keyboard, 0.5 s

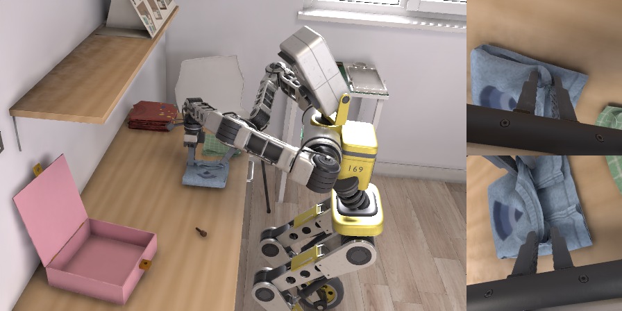R 24 961 1514, -59 74 -32, 8 44 89, 19. L -96 963 1507, -2 99 -16, 9 16 98, 18. Base. Camera 1002, 3 53 85, 100 -6 0

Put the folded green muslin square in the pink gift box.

R> d5 r18 w40 i11 l2 L> d4 r16 w29 i12 l1
